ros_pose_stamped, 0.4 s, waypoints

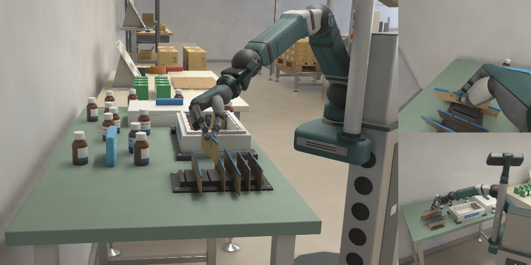R 22 753 119, -49 42 -76, 65 76 0, 0, tips 15 37 124, 17 50 125, 7 43 66. Base. Camera -655 1509 393, 66 -71 -26, -73 -69 2
pose: {position: {x: 0.0220, y: 0.7526, z: 0.1188}, orientation: {x: -0.325, y: -0.880, z: -0.120, w: 0.324}}
gripper: {position: 0.0000}
thumb: {thumb_x: 0.0151, thumb_y: 0.0370, thumb_z: 0.1243}
index: {index_x: 0.0168, index_y: 0.0504, index_z: 0.1253}
middle: {middle_x: 0.0066, middle_y: 0.0432, middle_z: 0.0661}
base: {forward: 0.0000, left: 0.0000, turn_left: 0.000}

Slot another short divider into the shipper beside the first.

pose: {position: {x: 0.0074, y: 0.7753, z: 0.1404}, orientation: {x: -0.321, y: -0.874, z: -0.132, w: 0.341}}
thumb: {thumb_x: 0.0155, thumb_y: 0.0444, thumb_z: 0.1220}
index: {index_x: 0.0170, index_y: 0.0477, index_z: 0.1243}
middle: {middle_x: 0.0066, middle_y: 0.0442, middle_z: 0.0646}
